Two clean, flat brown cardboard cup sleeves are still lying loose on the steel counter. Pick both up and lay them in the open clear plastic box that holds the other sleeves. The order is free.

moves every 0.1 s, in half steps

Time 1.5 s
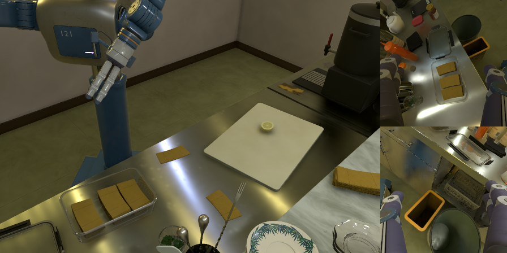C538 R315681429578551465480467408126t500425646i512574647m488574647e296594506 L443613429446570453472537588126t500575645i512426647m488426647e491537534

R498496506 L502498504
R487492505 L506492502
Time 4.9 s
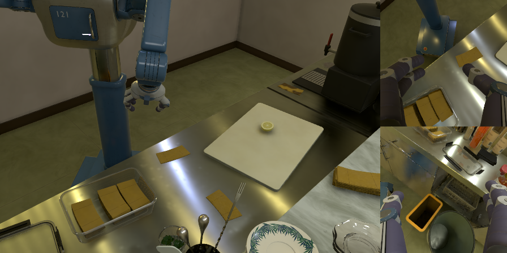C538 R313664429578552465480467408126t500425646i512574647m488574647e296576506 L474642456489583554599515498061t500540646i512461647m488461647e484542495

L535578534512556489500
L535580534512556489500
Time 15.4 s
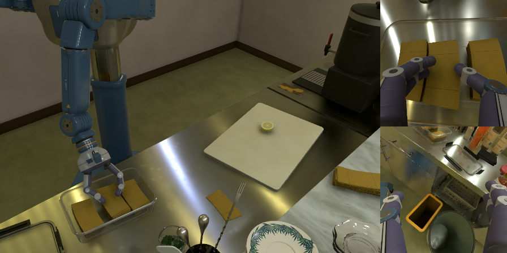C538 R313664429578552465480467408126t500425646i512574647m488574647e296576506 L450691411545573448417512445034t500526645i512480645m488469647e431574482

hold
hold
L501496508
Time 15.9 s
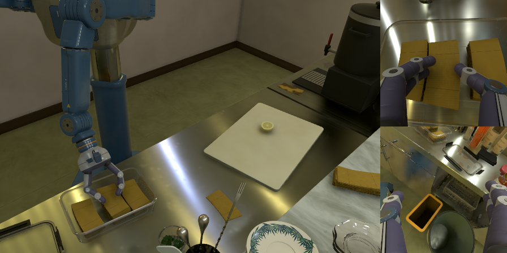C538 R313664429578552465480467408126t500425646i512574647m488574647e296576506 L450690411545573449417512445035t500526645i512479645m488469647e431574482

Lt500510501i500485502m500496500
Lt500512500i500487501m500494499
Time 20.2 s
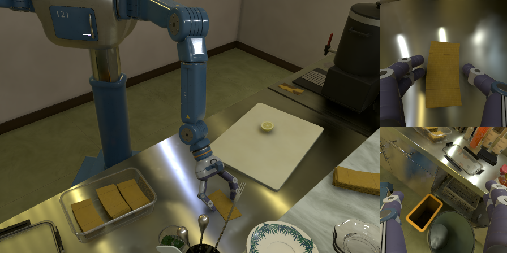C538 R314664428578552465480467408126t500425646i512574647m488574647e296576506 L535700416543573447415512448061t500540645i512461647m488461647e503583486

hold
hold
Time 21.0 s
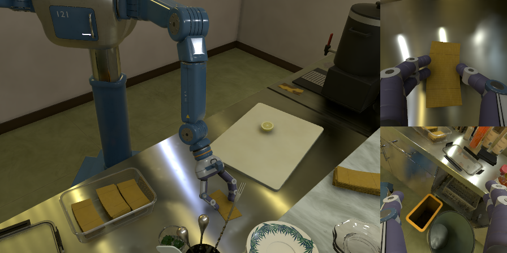C538 R313664429578552465480467408126t500425646i512574647m488574647e296576506 L535700416543573447415512448040t500529645i512472647m488471647e503583486

Lt500491498i500507499m500507499
L506500509t500495499i500502500m500505499
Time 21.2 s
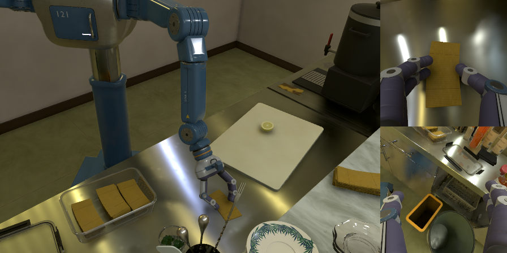C538 R313664429578552465480467408126t500425646i512574647m488574647e296576506 L535700416543573447415512448037t500527645i512476646m488471647e503583486

hold
L506502509
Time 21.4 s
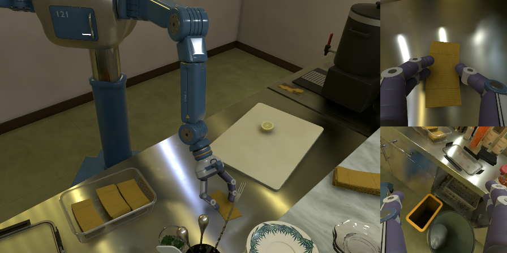C538 R313664429578552465480467408126t500425646i512574647m488574647e296576506 L535700416543573447415512448036t500527645i512477646m488471647e503583486

Lt500494499i500500499m500507499
L506500509t500493498i500501499
Lt500492498i500502499m500508498
Lt500491498i500502500m500509498
Li500503500m500510498
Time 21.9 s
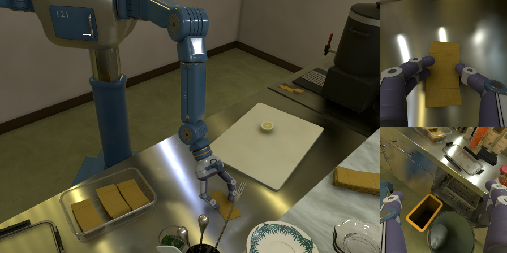C538 R313664429578552465480467408126t500425646i512574647m488574647e296576506 L535700416543573447415512448035t500527645i512479645m488470647e503583486

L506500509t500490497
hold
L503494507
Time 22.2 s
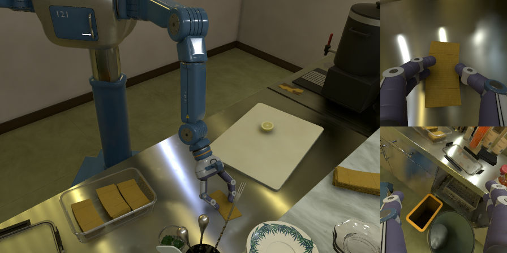C538 R313664429578552465480467408126t500425646i512574647m488574647e296576506 L535700416543573447415512448034t500527645i512480645m488470647e503583486

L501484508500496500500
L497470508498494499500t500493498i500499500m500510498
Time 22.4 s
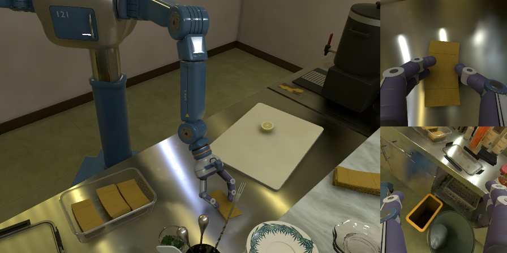C538 R314664429578552465480467408126t500425646i512574647m488574647e296576506 L534698416543573447416512447034t500526645i512480645m488470647e503582486

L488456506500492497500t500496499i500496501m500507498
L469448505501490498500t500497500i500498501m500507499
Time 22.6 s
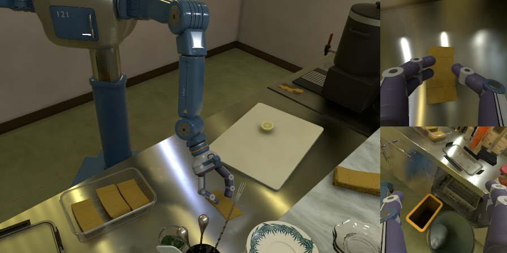C538 R314663429578552465480467408126t500425646i512574647m488574647e296576506 L532693416545572448418512445026t500521644i512479645m488477646e503578487

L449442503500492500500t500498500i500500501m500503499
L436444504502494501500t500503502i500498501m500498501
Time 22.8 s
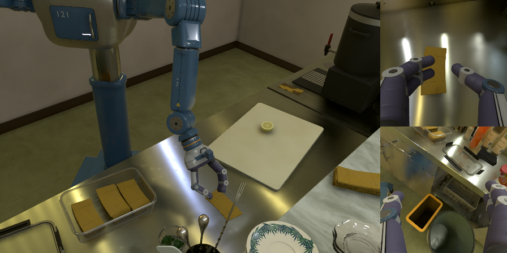C538 R314664429578552465480467408126t500425646i512574647m488574647e296576506 L525687415546573449419511443025t500521644i512478646m488478646e501573487

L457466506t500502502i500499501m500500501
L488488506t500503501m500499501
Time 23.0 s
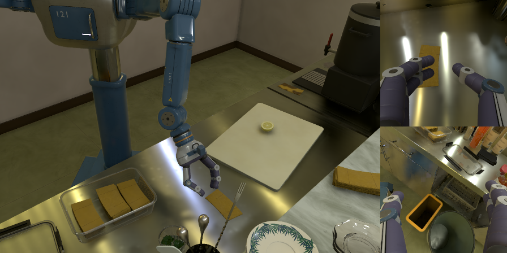C538 R313664429578552465480467408126t500425646i512574647m488574647e296576506 L521684415546573450419512442029t500523646i512477647m488477646e497568486

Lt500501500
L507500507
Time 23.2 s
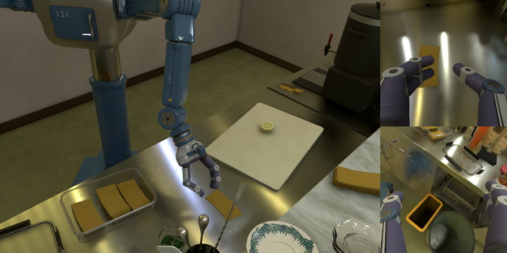C538 R314664429578552465480467408126t500425646i512574647m488574647e296576506 L521684415546573450419511442029t500524645i512477647m488477647e497568486

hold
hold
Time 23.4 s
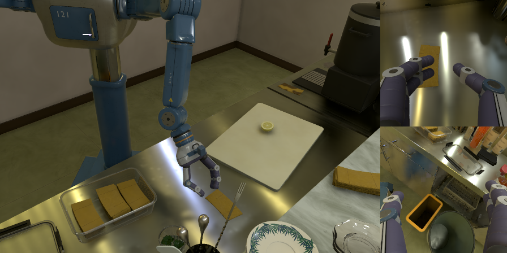C538 R314664429578552465480467408126t500425646i512574647m488574647e296576506 L521684415546573450419511442029t500524645i512477647m488477647e497568486

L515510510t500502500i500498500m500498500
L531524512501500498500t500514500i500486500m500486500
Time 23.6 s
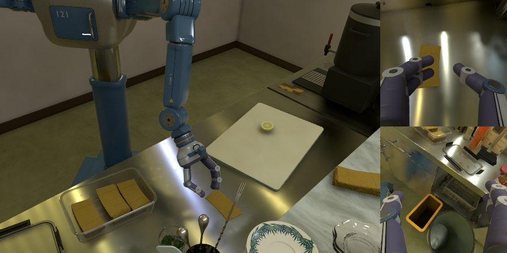C538 R313664429578552465480467408126t500425646i512574647m488574647e296576506 L522686415546573450419511442032t500525645i512476647m488476647e497569486

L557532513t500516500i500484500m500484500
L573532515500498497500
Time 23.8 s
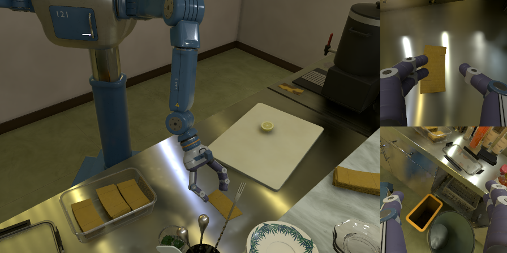C538 R313664429578552465480467408126t500425646i512574647m488574647e296576506 L527689416546573450419512442049t500534646i512467647m488468647e500573486

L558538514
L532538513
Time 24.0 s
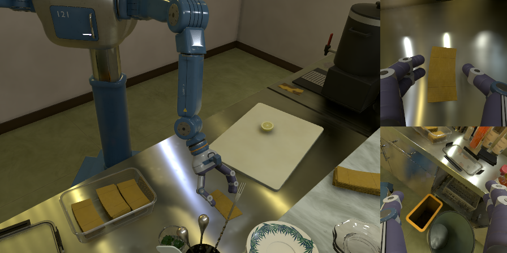C538 R314663429578552465480467408126t500425646i512574647m488574647e296576506 L533693416547573450420512442060t500539645i512462647m488462647e503577487

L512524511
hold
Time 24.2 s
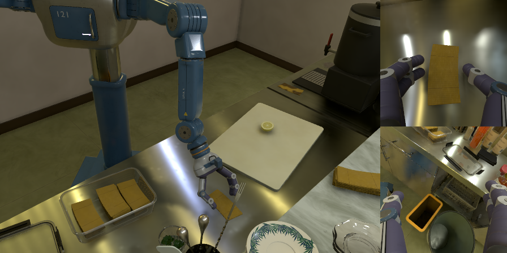C538 R313664429578552465480467408126t500425646i512574647m488574647e296576506 L534697416547573450420512442061t500540645i512461647m488461647e502580486

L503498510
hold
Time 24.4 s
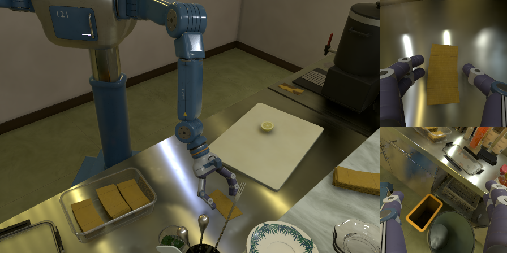C538 R313664429578552465480467408126t500425646i512574647m488574647e296576506 L534697416547573450420512442061t500540645i512461647m488461647e502580486

hold
hold
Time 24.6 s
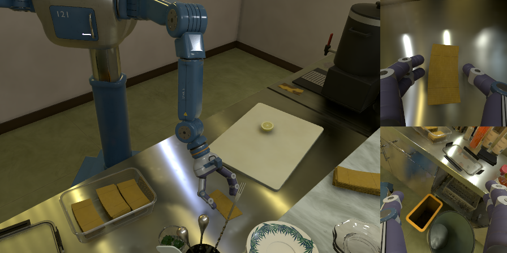C538 R314663429578552465480467408126t500425646i512574647m488574647e296576506 L535697417547573450420512442061t500540645i512461647m488461647e502580486

hold
L506502509503498500500
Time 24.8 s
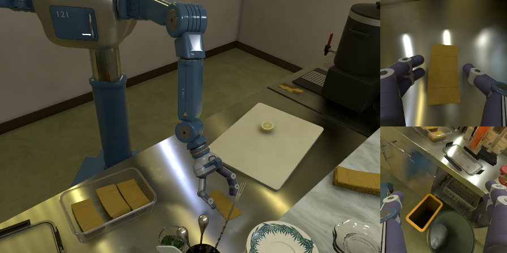C538 R313664429578552465480467408126t500425646i512574647m488574647e296576506 L534697417547573450420512442061t500540645i512461647m488461647e502580486

L507506510
L507508510
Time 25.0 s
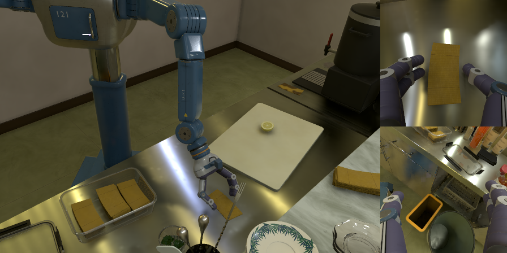C538 R313664429578552465480467408126t500425646i512574647m488574647e296576506 L535698417547573451420512441061t500540645i512461647m488461647e502581485

L506508509
L504508508
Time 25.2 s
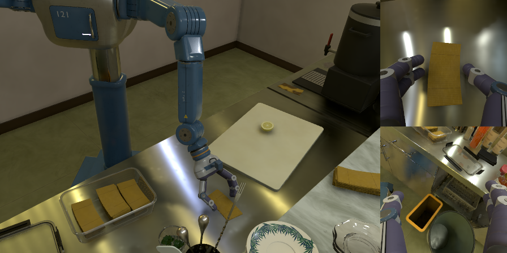C538 R314664429578552465480467408126t500425646i512574647m488574647e296576506 L535699417547573451420512441061t500540645i512461647m488461647e501582485

L503506510
L503506510
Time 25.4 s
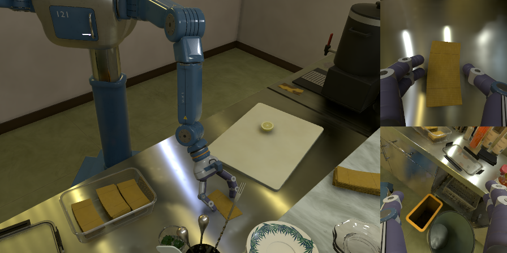C538 R313664429578552465480467408126t500425646i512574647m488574647e296576506 L535700417547573451420512441061t500540645i512461647m488461647e501583485

L506506509
L505498511
